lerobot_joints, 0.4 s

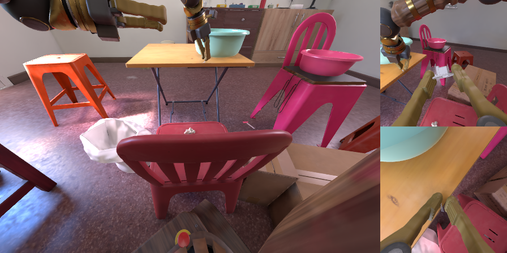R joints 107 18 6 43 138 61 104, 614 -478 540, 2 -43 -90, -98 16 -9, 7. L joints 104 -13 33 54 65 -65 73, 491 -210 662, -27 -96 -9, -92 23 31, 29. Torso joints 11. Camera 150 -50 663, 61 -46 -65, -59 -81 1
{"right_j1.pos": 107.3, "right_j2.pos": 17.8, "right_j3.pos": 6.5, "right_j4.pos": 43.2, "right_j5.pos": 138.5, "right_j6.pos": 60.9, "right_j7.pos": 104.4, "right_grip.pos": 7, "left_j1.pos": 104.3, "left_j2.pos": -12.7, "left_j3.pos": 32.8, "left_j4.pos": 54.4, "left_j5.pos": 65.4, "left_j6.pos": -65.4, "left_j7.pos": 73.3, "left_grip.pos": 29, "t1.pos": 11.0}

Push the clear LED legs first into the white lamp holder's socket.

{"right_j1.pos": 113.4, "right_j2.pos": 24.4, "right_j3.pos": 8.2, "right_j4.pos": 53.2, "right_j5.pos": 141.6, "right_j6.pos": 50.0, "right_j7.pos": 113.7, "right_grip.pos": 24, "left_j1.pos": 104.3, "left_j2.pos": -12.7, "left_j3.pos": 32.8, "left_j4.pos": 54.4, "left_j5.pos": 65.5, "left_j6.pos": -65.3, "left_j7.pos": 73.3, "left_grip.pos": 0, "t1.pos": 11.0}
